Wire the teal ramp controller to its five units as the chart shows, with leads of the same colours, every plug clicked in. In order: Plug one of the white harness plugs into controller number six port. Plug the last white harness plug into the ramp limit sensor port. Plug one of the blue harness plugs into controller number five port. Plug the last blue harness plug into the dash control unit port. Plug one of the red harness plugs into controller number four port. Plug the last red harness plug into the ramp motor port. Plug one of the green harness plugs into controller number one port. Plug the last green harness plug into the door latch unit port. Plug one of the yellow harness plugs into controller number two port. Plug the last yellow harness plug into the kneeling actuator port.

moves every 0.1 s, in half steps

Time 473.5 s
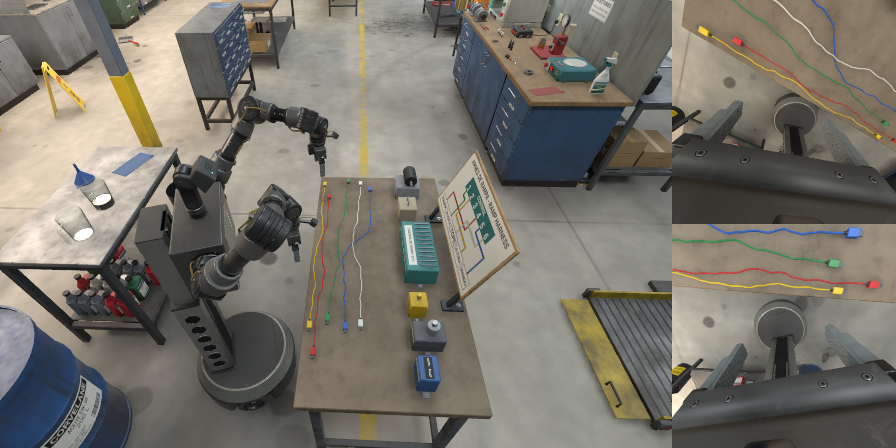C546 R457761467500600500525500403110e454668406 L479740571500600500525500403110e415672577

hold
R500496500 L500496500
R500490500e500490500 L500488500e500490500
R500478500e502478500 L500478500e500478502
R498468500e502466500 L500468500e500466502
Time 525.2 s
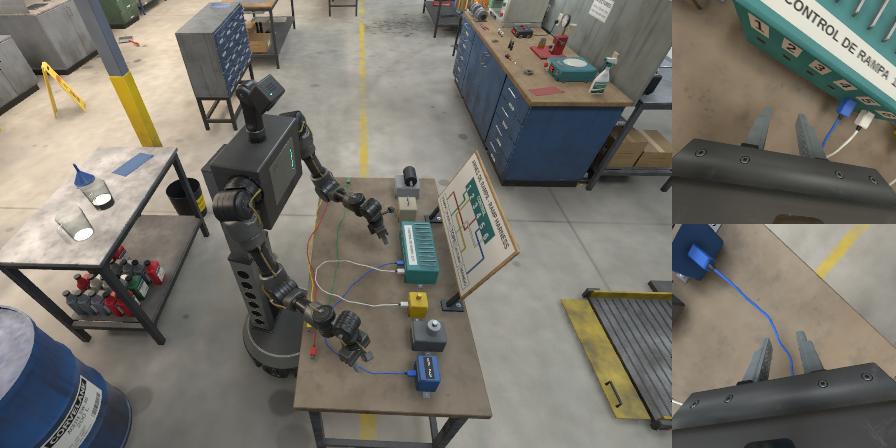C546 R516809374522596482434501424035e447776429 L552808522535593503527493404035e486776577

R408508508502538500500 L464506570496480498500
R406506508500538502500 L464506570496478498500
R408506506500538502500 L464504568498478500500
R406506506502538502500 L464504570498478500500
R408506508502538500500 L464504568498478502500
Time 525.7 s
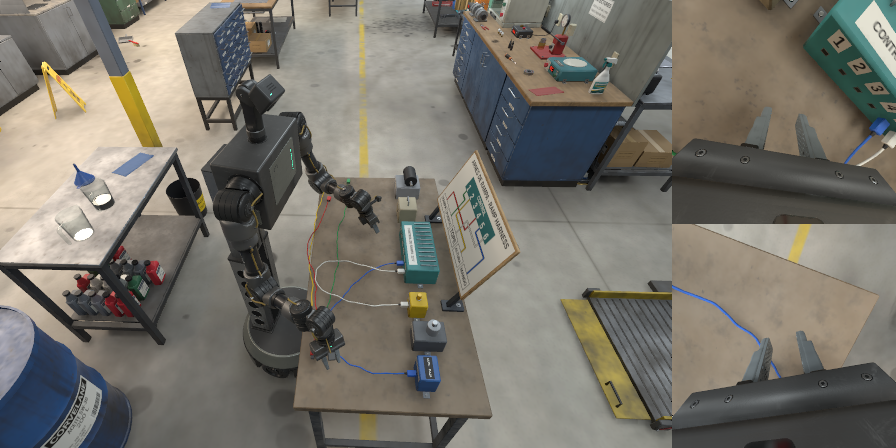C546 R491810376514596476412501452035e427781435 L542809541535593507545489412035e477778594

R408506508502538500500 L462506570498478502500
R408506508500538502500 L462506568498480504500
R408506508500538502500 L462504570500480504500
R406506508502536500500 L462504568500480506500
R408506508502536500500e440496530 L462504568500478506500
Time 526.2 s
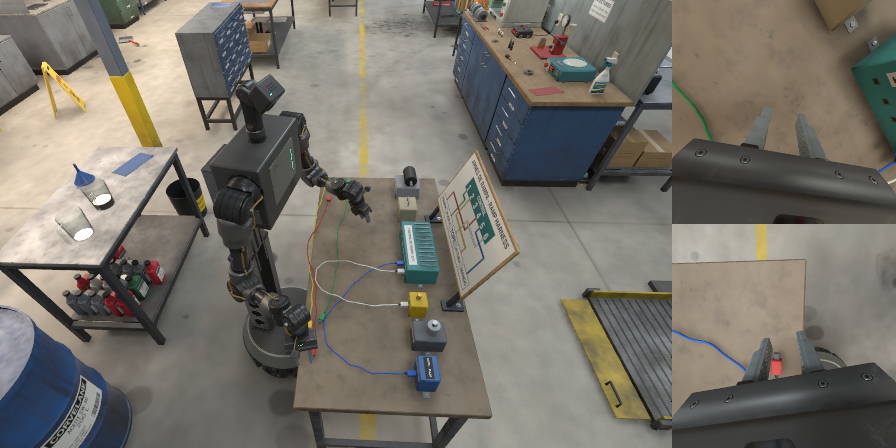C546 R466812378506596474401502485035e408782440 L532810559530595511562490422035e465777607

R408506510500538502500e440494528 L462506568502478506500
R408506510500538502500e440492528 L462506570502478508500
R408506510502538500500e444490530 L460506568502478508500
R406506510502538500500e448488534 L460506566504480508500e454490524
R408508508500538502500e454488536 L464510560504482508500e460492520
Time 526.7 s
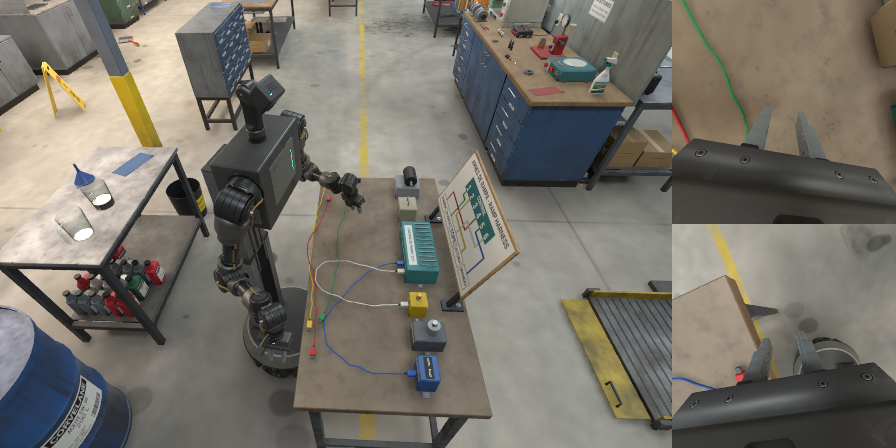C546 R441813381496597474402502521035e393779449 L522812578520596518577496436035e453774615

R412510508500536502500e460488536 L470512552502484506500
R424514508502532500500e468488532 L478516540502486504500
R440518508502526500500e476490528 L486520528502490504500
R460522504500518502500e484494518 L492518516502494504500
R480522502500510502500e490498510 L496514506502496502500
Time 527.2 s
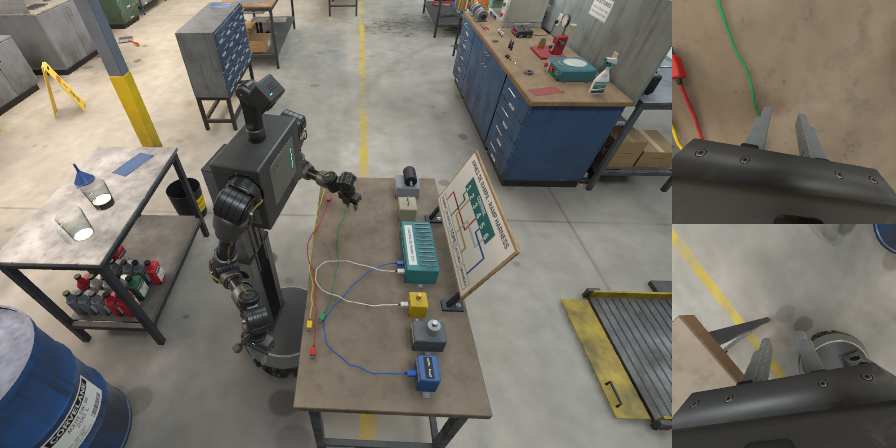C546 R424818383490597477410501544035e386777458 L517816586515597521583500444035e446773618

R494516500500504500500 L500508500
L500504500
hold
hold
hold
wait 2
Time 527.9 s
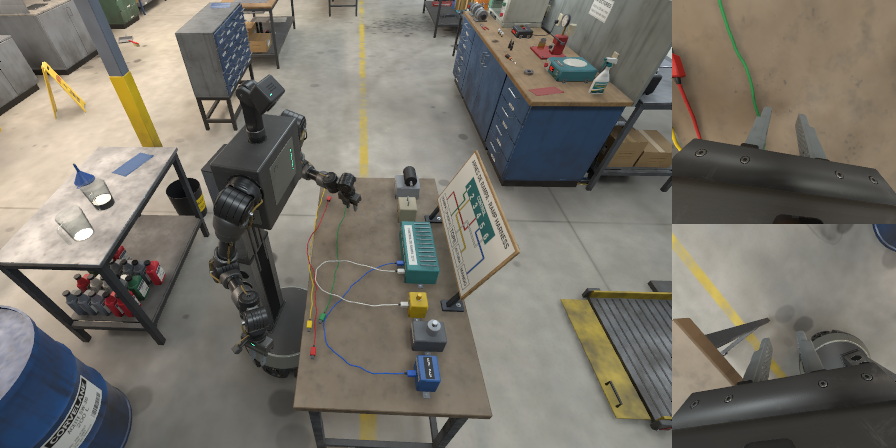C546 R424819383490597477411501545035e386777459 L517817586515597521583500444035e446773618

L498498498
L496496498
L496498500
hold
hold
hold
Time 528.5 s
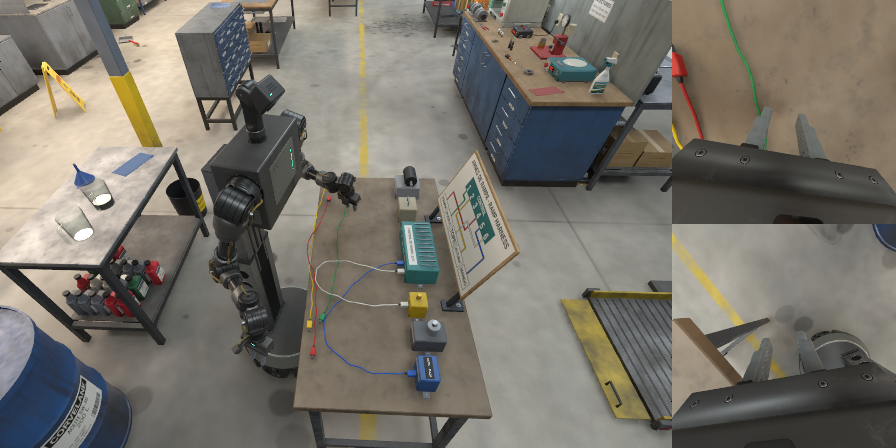C546 R424819383490597477411501545035e386777459 L516817586515597521583500444035e446773618

B500500505
B500500518
B500500534
R502500500 L500500502 B500500550
B500500561
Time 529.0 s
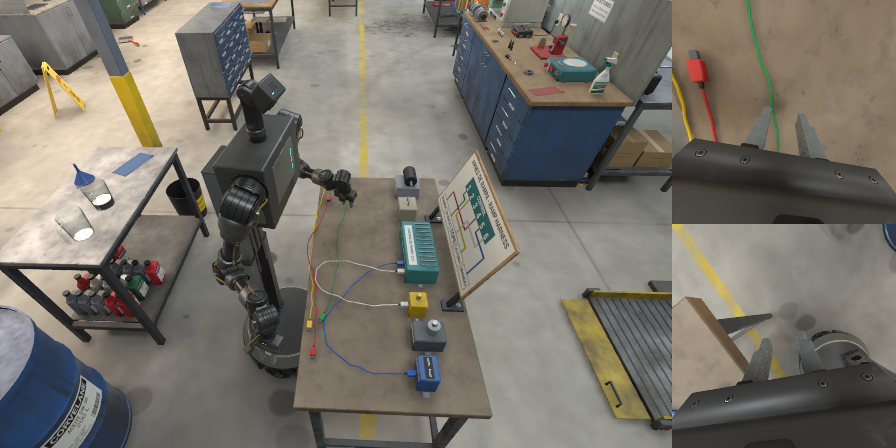C546 R437819384492597476407501536035e392777456 L510817594513597523588500452035e437773621

R502498502 L498500502 B500500567
B500500568
R500500500 B500500564
B500500556
B500500543
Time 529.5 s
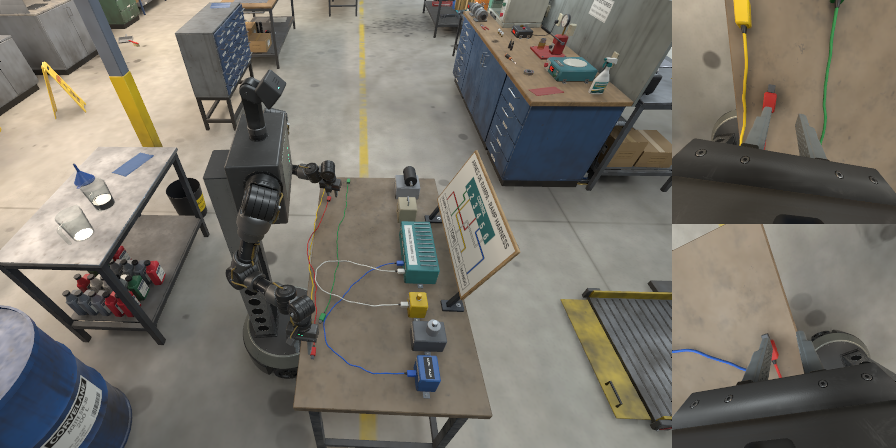C546 R468819392498597475401501513035e407777451 L489817614507597525597500474035e412773622

B500500528
R498500498 L502500498 B500500511
R496500498
hold
hold
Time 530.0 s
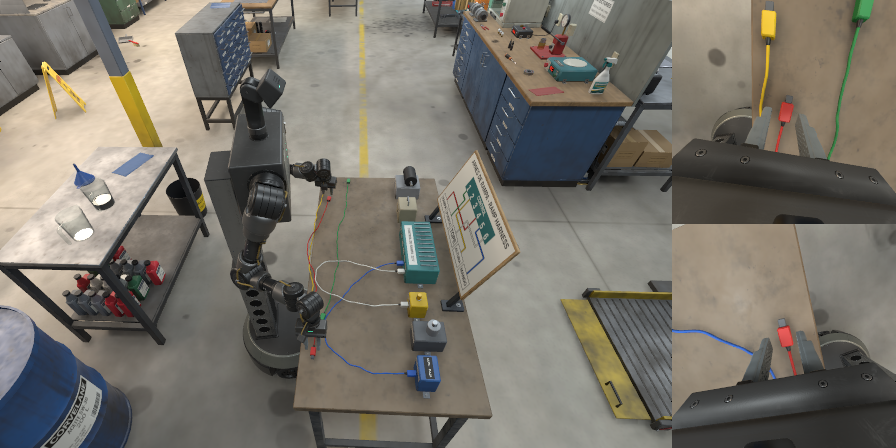C546 R474819395499597475400501508035e410777451 L484817617506597525598500479035e407773622

hold
R500514500500498502500 L504518500
R500530500498496502500 L508536498500502500500
R500534500 L508542496
R500530500 L504538498500502500500
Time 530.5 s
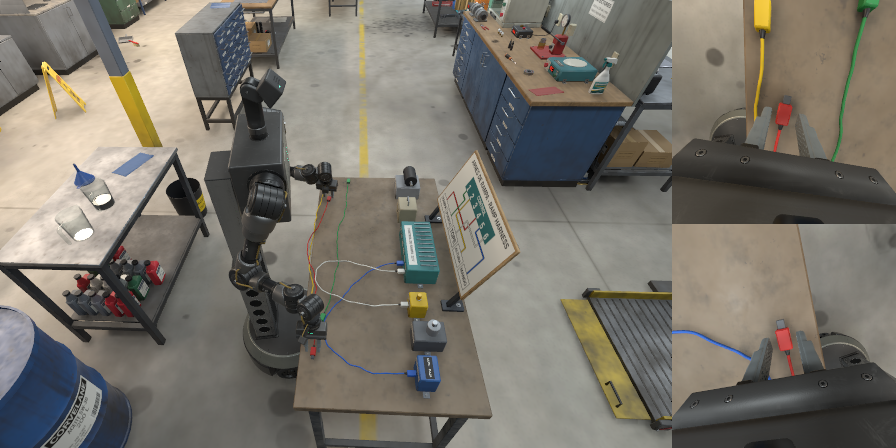C546 R474824395499597474400500507035e409777450 L486823617506597525598500478035e407774619

R500524500 L500530500
R500514502 L500518500
R500506502 L500510500
L500502500
hold
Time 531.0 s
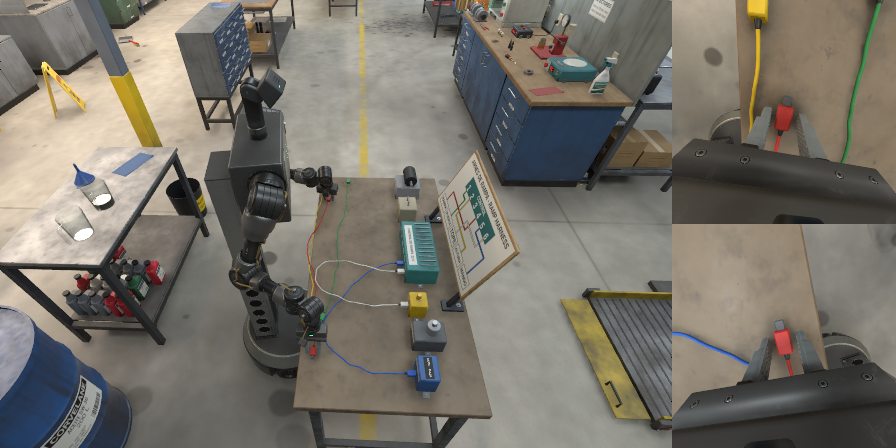C546 R474828395499597474400500507035e409777451 L486828617506597525597500477035e407774618

hold
R500500500500498500465 L500500502500500500465
hold
R500500500500500500500
hold
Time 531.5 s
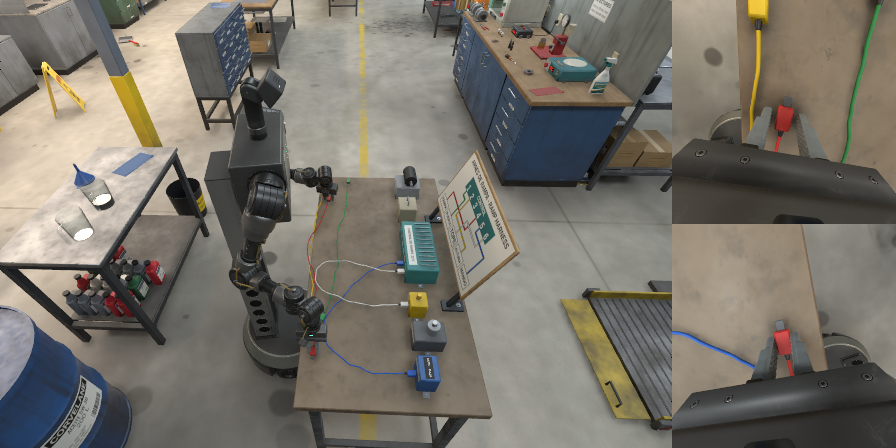C546 R474828395499597474400500506019e409777451 L486828617506597525597500477035e407774617

hold
hold
hold
hold
L500500498
hold
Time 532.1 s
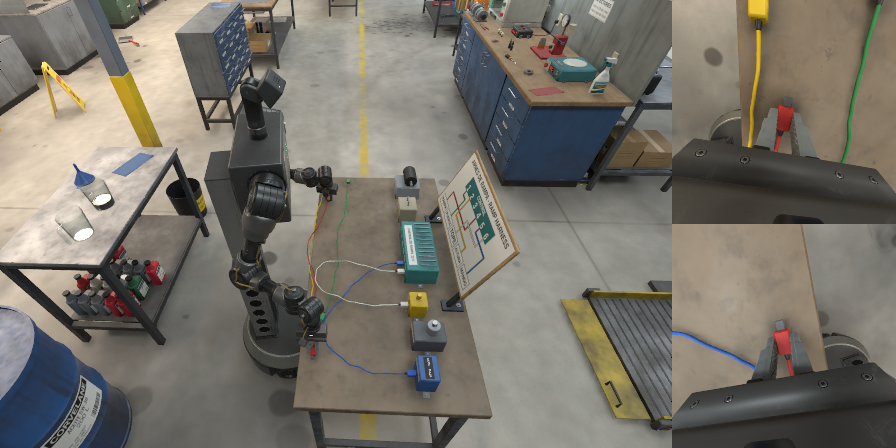C546 R474828395499597474400500506019e409777451 L486828617506597525597500477019e407774618

hold
hold
R502490504 L502492500
R508478510 L506482502
R516460520500490500500 L512470502500506500500
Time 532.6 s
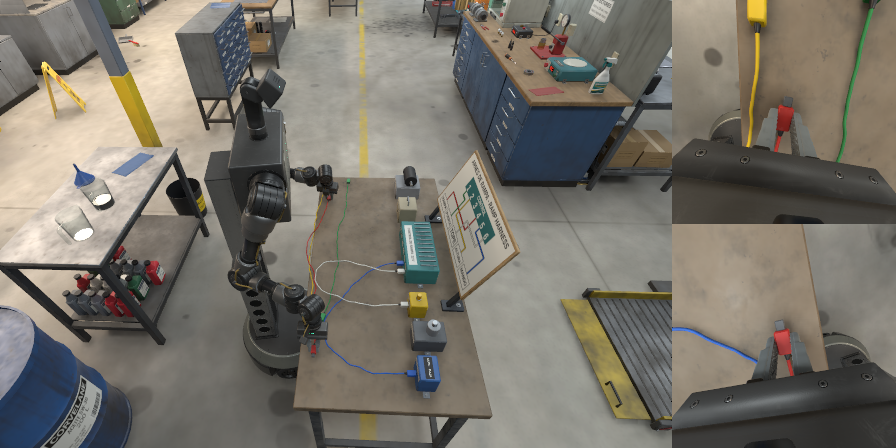C546 R475824396499596474400500505019e408776450 L487825617506597525597500477019e408774618

R526448534500480500500 L518462504500514500500
R544450556500472500500 L528458508500522500500
R558460574500468502500 L542460508500528500500
R564474584502464502500 L556466510500532500500
R566486588502464500500 L562476512500532500500
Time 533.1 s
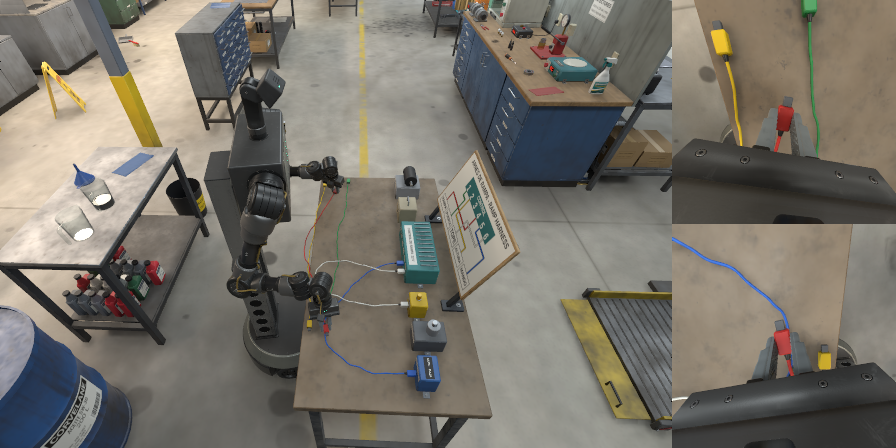C546 R488814414506596474403499477019e409776441 L497815619512597523589500454019e414777615

R568494590502464500500 L566486512500532500500
R568496590502464500500 L566490514502532500500
R568498592502464500500 L564494514502532500500
R568498594502462498500 L566496514500534500500
R566498590502464500500 L566496512500532498500
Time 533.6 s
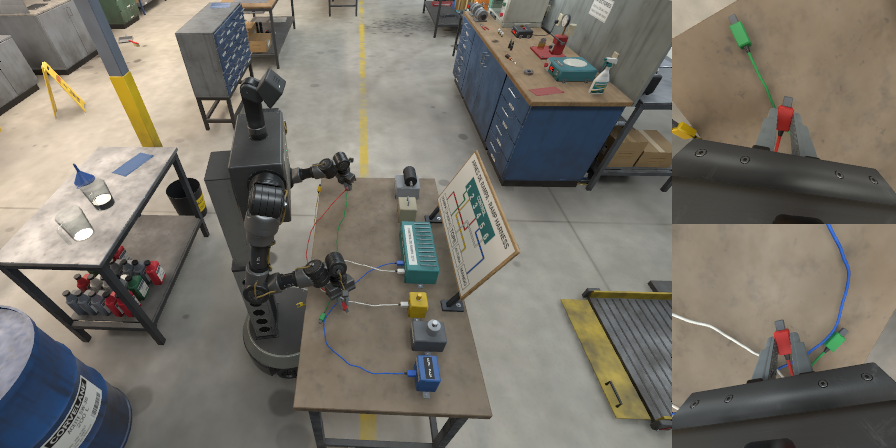C546 R506813438514596477416500446019e422779437 L515813623518597518571500430019e429780606

R568498592502464500500e570518528 L566496512500532498500
R570498594502464500500 L566496514502532500500
R568498594502464500500 L566496514502534500500
R566496592502462500500 L564496514500534500500
R564496590502462500500 L564498512500532500500
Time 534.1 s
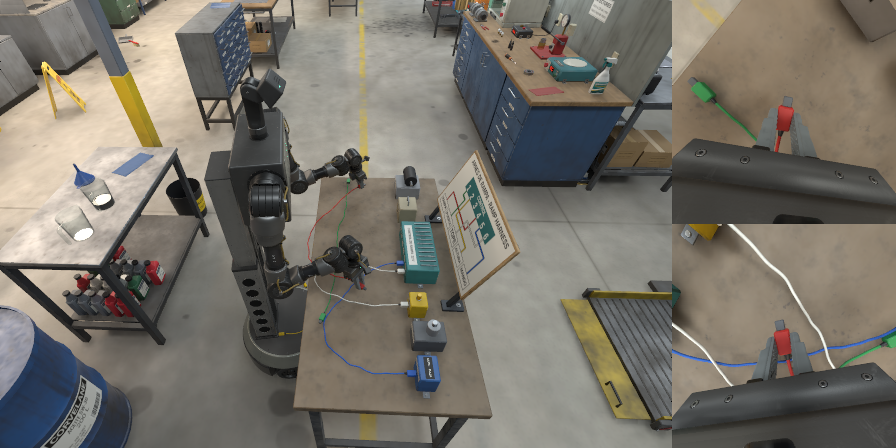C546 R524812462520597484438500421019e442782444 L532812626523597512546500411019e447780598

R564498592502464500500 L566496512500532500500
R564498590500464498500 L564496512500532498500
R566496592500464498500 L564496512500532498500
R564496592502464500500 L564498512502532500500
R564496592502464500500 L566500512502532500500
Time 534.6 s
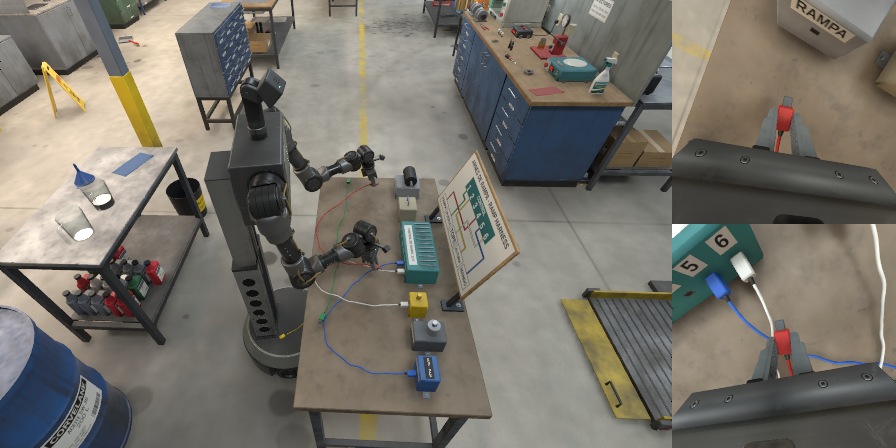C546 R541812486524597491468500405019e462781455 L550812629525597505518500402019e465775595

R564498590502464500500 L564504512500532500500
R564504584502466500500 L558510510500530500500
R564512574500468500500 L552514506500526498500
R558522552500478498500 L544518504500516498500
R548528530502486498500 L536522502
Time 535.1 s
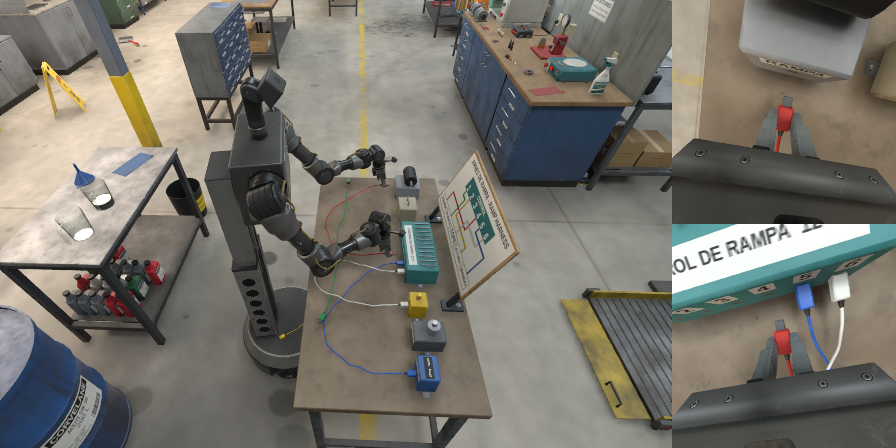C546 R558815505526597497494499400019e480775464 L565816631526597499496500400019e479767599

R530526508 L524518498500502500500
R516518498 L514512496
R506510498 L504504500
hold
L498500502
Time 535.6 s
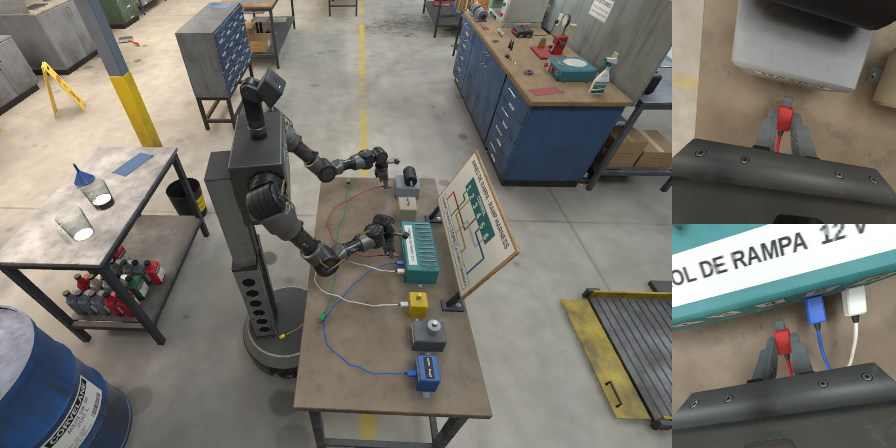C546 R561819506526596499496500400019e485773463 L567818631526597499495500400019e482765600

hold
R502500498 L502500500
R508498498500500502500 L508498500
R514498498 L514498500
R518498500 L518498500
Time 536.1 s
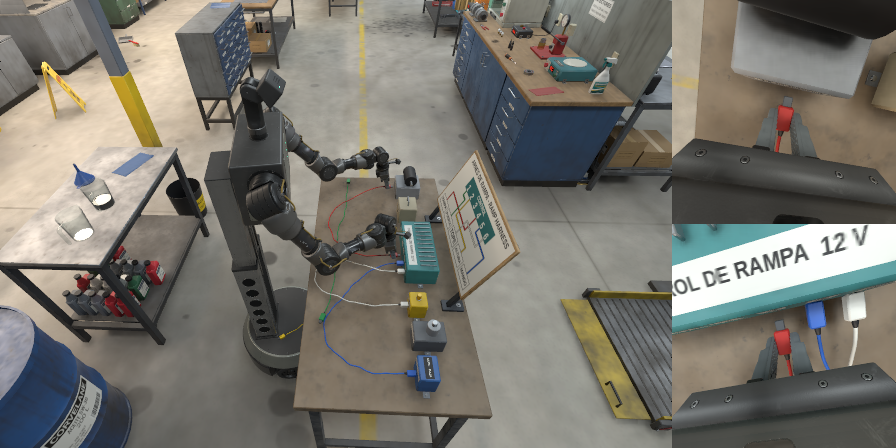C546 R563818506525597499496500400019e486772464 L569818631526597499495500400019e483764601

R518500500 L518500500
R518500500 L518500500
R518500498 L518498500
R520498498 L520498498
R524498498 L526500498
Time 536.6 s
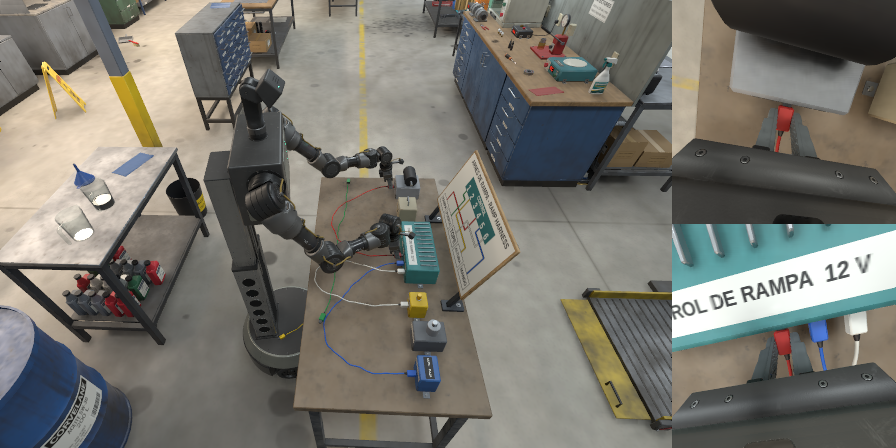C546 R568818505525597499496500400019e490770465 L574818631525597499495500400019e488760603

R532498498 L534500498
R536498498 L536500498
R532500498 L532500498
hold
hold
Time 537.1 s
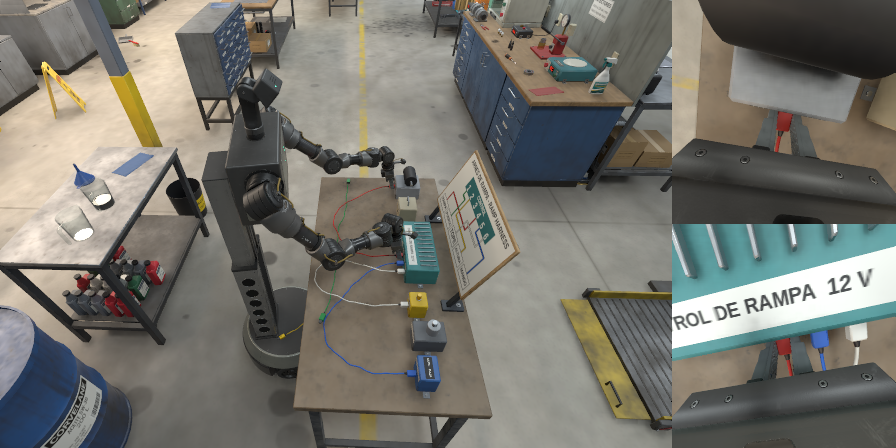C546 R569818505524597499496499400019e493768466 L575818631524597498495499400019e492756604

R510500500 L510500500
R498500500 L498500500
R494498500 L494500500
hold
hold
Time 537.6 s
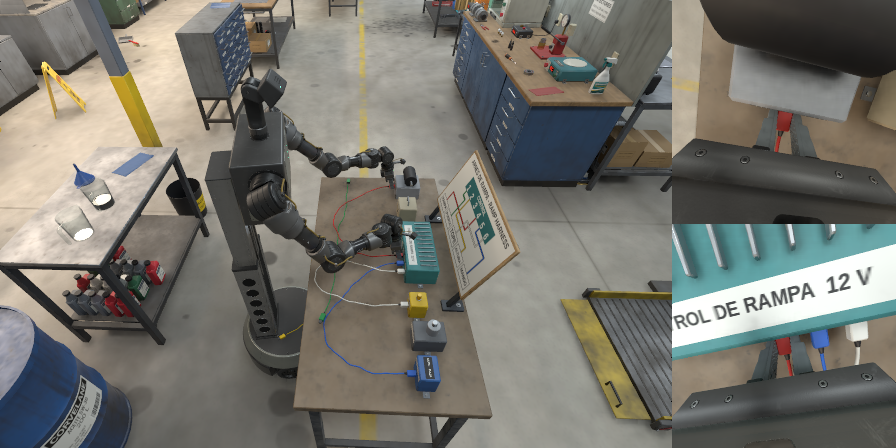C546 R569819505526597499496500400019e491769465 L575818631526597499495500400019e489759603

R498498500500500500500 L498500500500500498500 B500500500
hold
hold
hold
hold
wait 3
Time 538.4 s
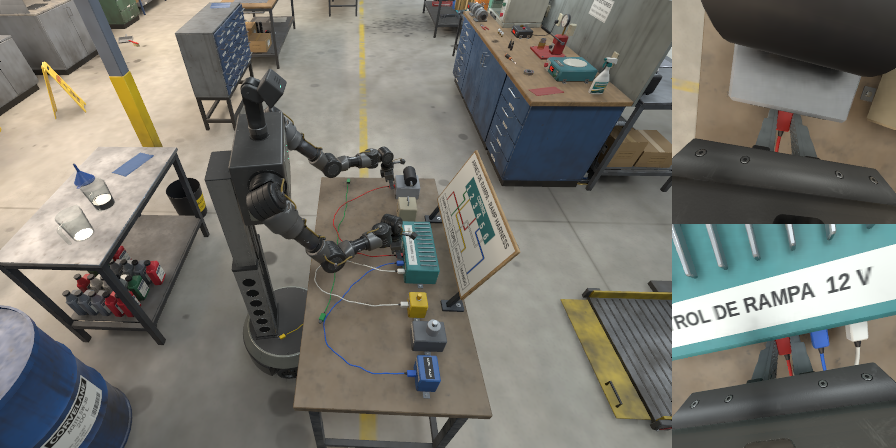C546 R569819505525597499496500400019e491769465 L575819631526596499495500400019e489759603

R498500500500500500516 L498500498500500500516
hold
hold
hold
R500498500 L500498500
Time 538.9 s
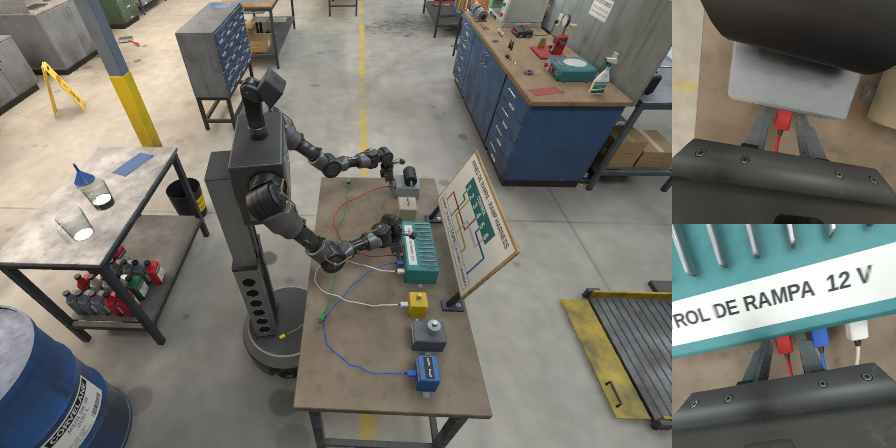C546 R569819505525597499496500400035e491769465 L575819631526596499495500400035e488759603

R498492500 L498494500
R494482500 L496486502
R486468496500506498500 L490476502500498500500
R476454490500512496500 L484464504500494500500
R462456476500520496500 L478462506500488500500
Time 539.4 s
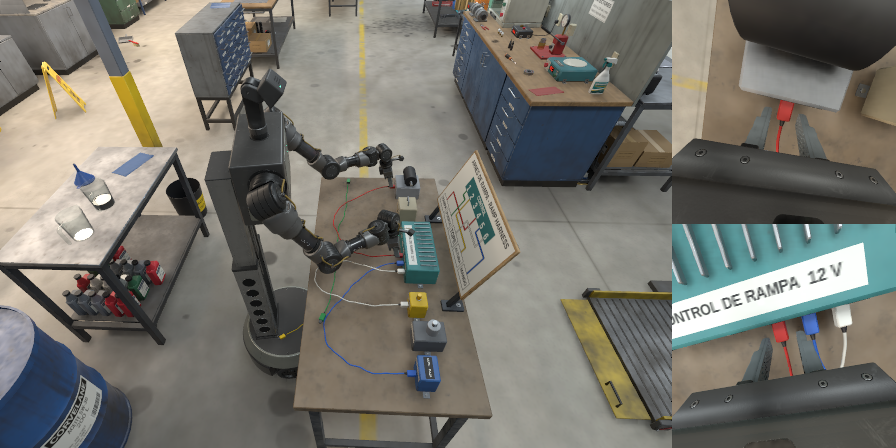C546 R565811504527596498490501401035e488771465 L572813632527596500498500400035e487761602

R450466460502530494500 L470468510500478500500
R444482450502536494500 L462478514500470500500
R442494446502538494500 L456486516500468502500
R442502446502538494500 L456492518500468502500
R440504444504538494500 L456498520500468500500
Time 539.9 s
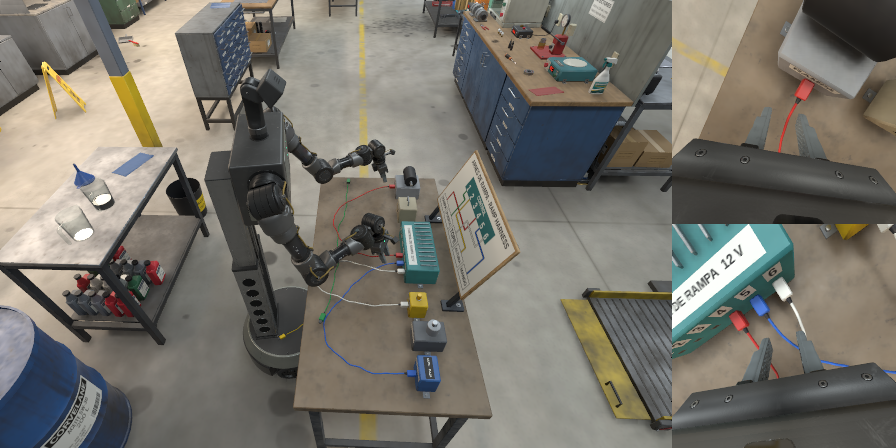C546 R550807491531595491458505409035e474778455 L562808636525597507526500403035e478767601

R440504444504538494500 L454502520500468500500
R440506444504538494500 L454502520500468500500
R440506444504538496500 L454504520500470500500
R440504446506536498500e448506456 L454506520500470500500
R438504446506536500500e446504460 L454506520500468500500
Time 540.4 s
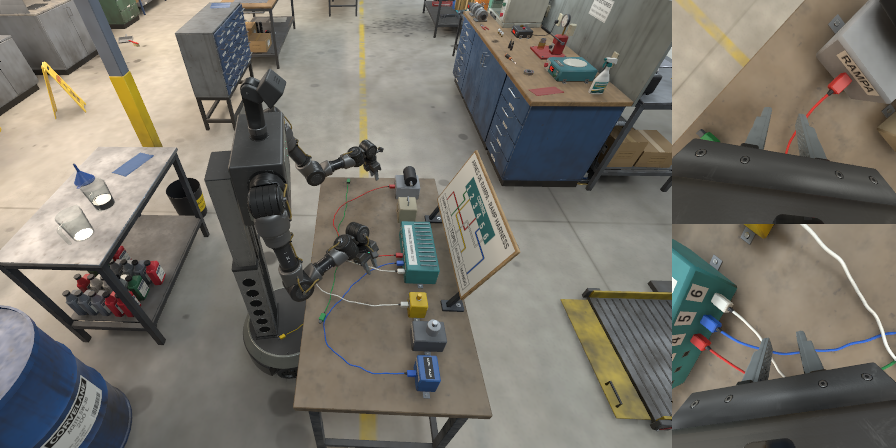C546 R534808476531594485430511430035e461780440 L549809641523596514553500415035e468772604

R438506444504538500500e446500458 L454506522500468500500
R438506444504538500500 L454504522500468500500
R436506444504538502500 L454504520500468502500
R436504444504538504500 L454504518500468502500
R438504446504538504500 L454506518500468500500
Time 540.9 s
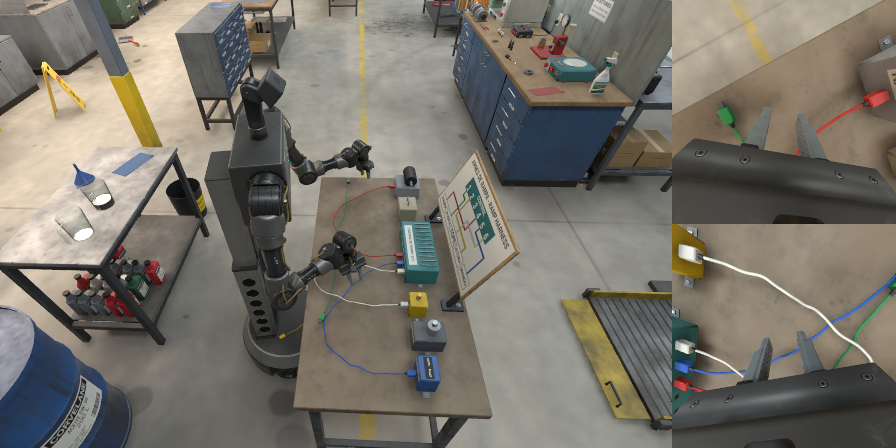C546 R517810461523595479410513459035e445779430 L537810646517596520576500434035e458775609

R436506444502538504500 L454506520500468500500
R436506446502538506500 L454506520500468500500
R436504446502538506500 L454504520500468500500
R436504446502536506500 L452506520500468500500
R436506446502536508500 L454508520500468500500
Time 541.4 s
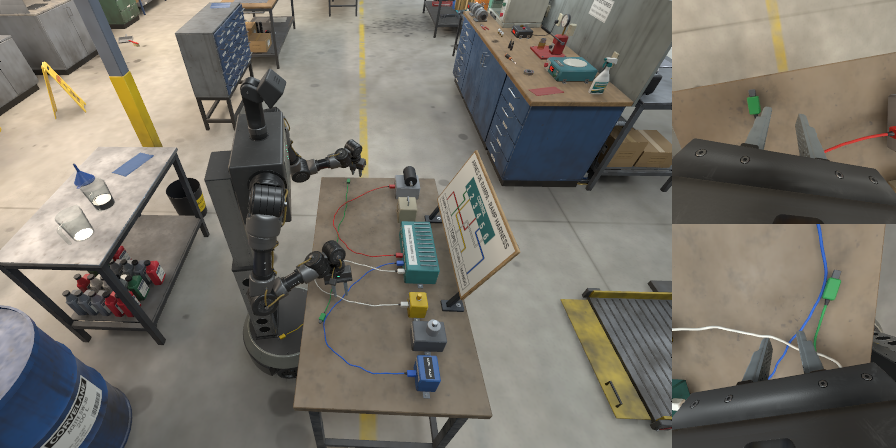C546 R499811446510597476401509493035e430776423 L525812652511596524592500460035e449775615

R436506448500538508500 L454510518498468500500
R438508448500538508500 L456510516500470500500
R440510450498534508500 L462512516500472502500
R448514458498530508500 L468516512500476502500
R460518466498526508500 L478516508500482500500
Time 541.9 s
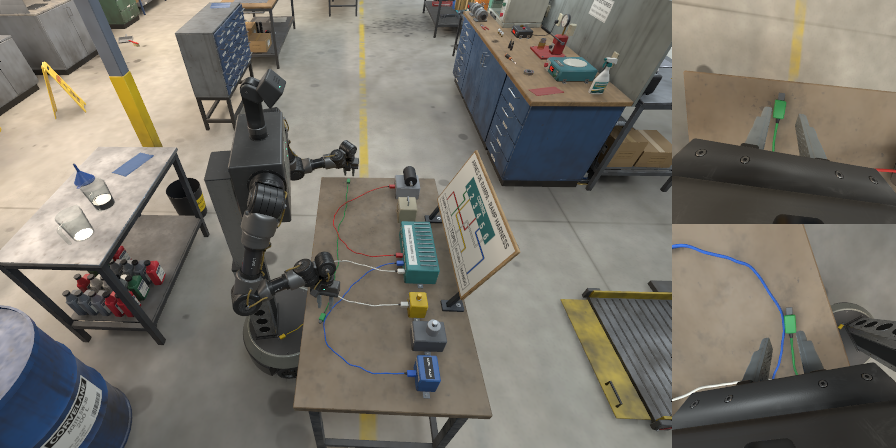C546 R484814434495597475403501524035e415772421 L514815656504597526599500484035e442775619

R474520478498518506500 L488516504500488500500
R488518490500510502500 L494516502
R496514498 L500512500500498500500
hold
hold
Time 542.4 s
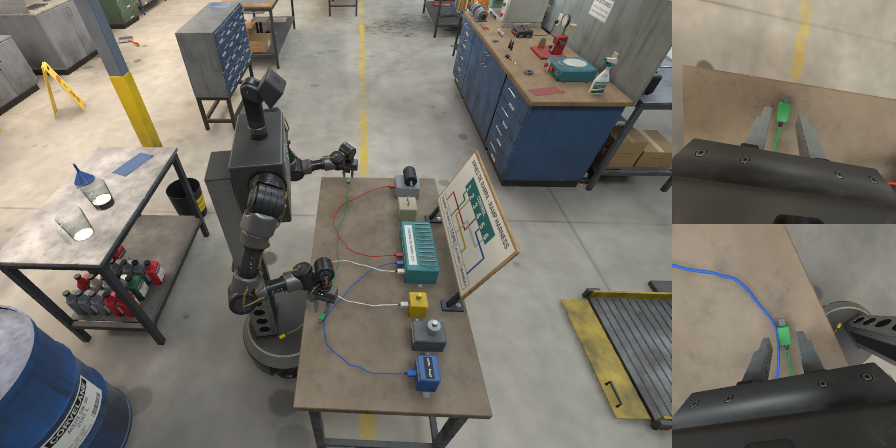C546 R481817432492597476405500531035e412771422 L513818656503597526599500489035e441776618

hold
R500502500 L500502500
R502516498498504500500 L500516500
R502532498498508500500 L500530500
R502538500500508500500 L502538500
R500536500 L502536498
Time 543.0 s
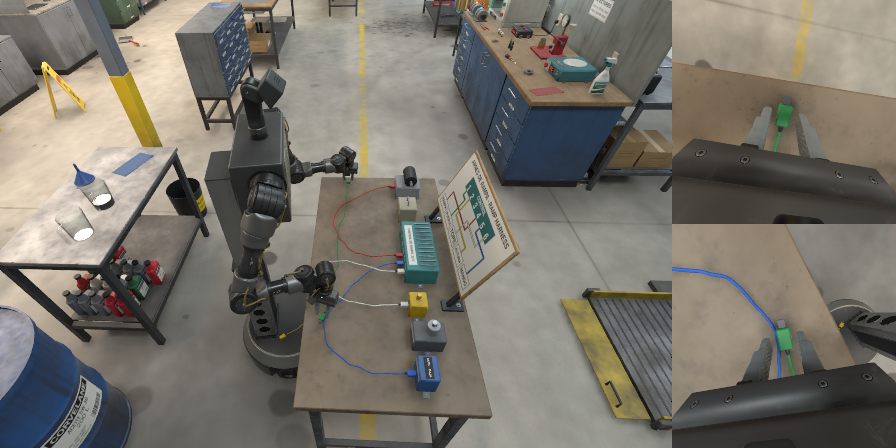C546 R482824432491596475406500535035e413772422 L514825656503597526599500488035e442777615

R500526500 L500526500
R500516500 L500516500
R500508500 L500508500
hold
hold
hold
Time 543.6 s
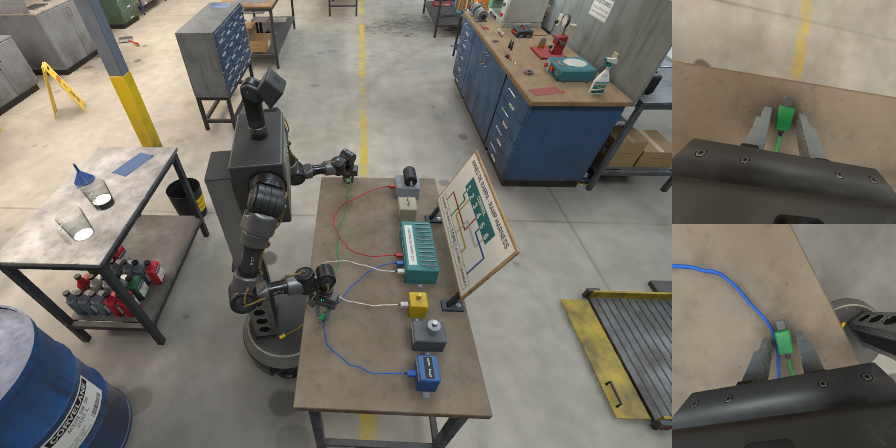C546 R482827432491596475406500535035e412772423 L514828656503597526599500489035e443778612

R500500500500500500465 L500498500500500500465
hold
L500500500
hold
R500500500
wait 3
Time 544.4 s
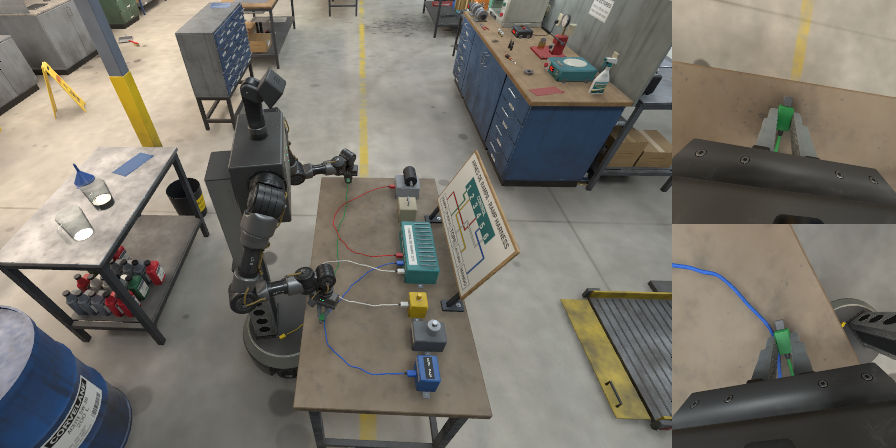C546 R482827432491596475406500535019e412772423 L514828656503597526599500489019e443778612

R502490504 L500494498
R506478508500498498500 L502486496500502500500
R516464518502490496500 L506472492500506500500
R524454530504480492500 L508464488500510500500
R534454544504472488500 L514460478498518502500
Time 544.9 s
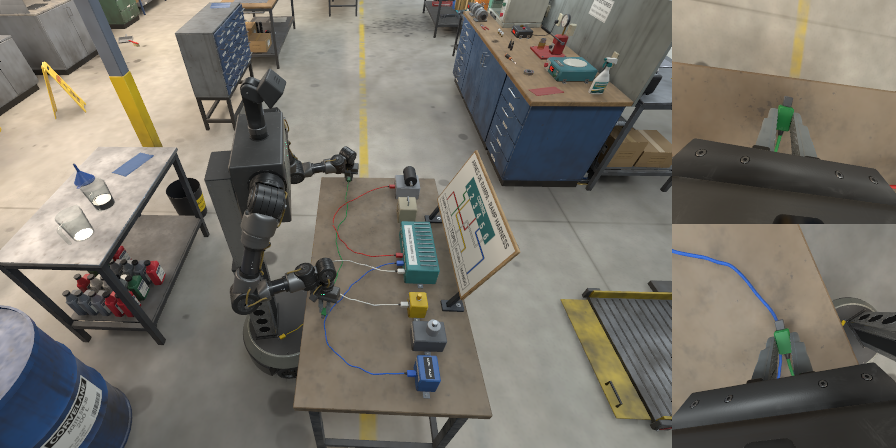C546 R485820436496597476404503528019e414772422 L515822655505596526599500484019e442777615

R544460556504468486500 L520460470498526502500
R550472566504466486500 L528464460500530500500
R554484570502466486500 L532474452500530500500
R554492572502466486500 L534482448500530500500
R554494576502464486500 L534488446500530500500
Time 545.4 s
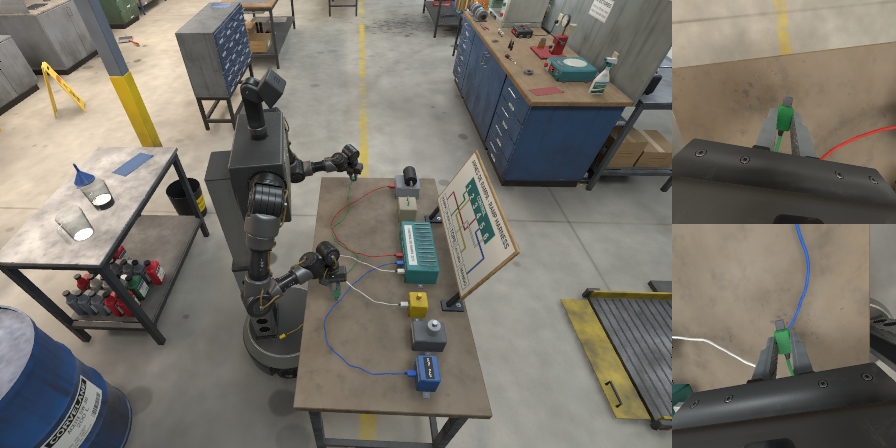C546 R498813453515597479401515497019e427775421 L522814644510597524591500459019e444777615

R554496578500464486500 L534492444498530500500
R554498578498464486500 L534496444498530500500
R554498578498464488500 L534498444500530498500
R554498576496464492500 L534498446500530498500
R554498580496464492500 L534496446500532500500
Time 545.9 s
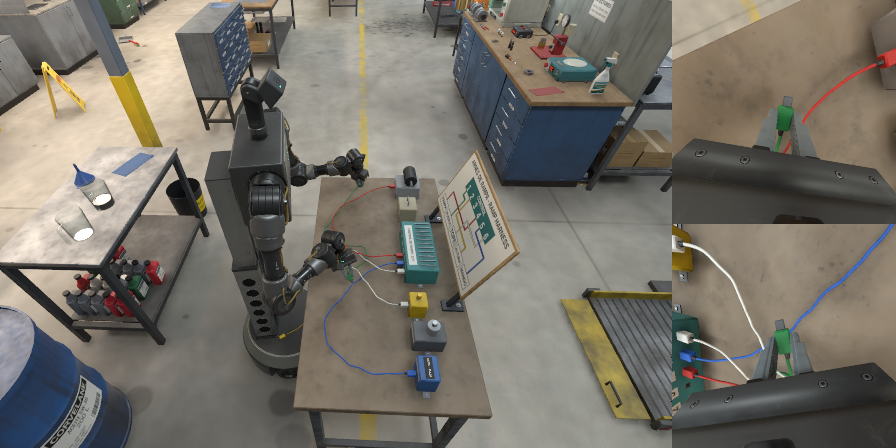C546 R512812473532593484410525464019e446778424 L531813629517596520576500435019e448778609

R554496580494464492500 L532498446500530500500
R554496580492462494500 L532498444498530500500
R552498578492462498500 L534498444498530500500
R552498578492464500500 L534496444500530500500
R550496578490464500500 L532498444500530500500
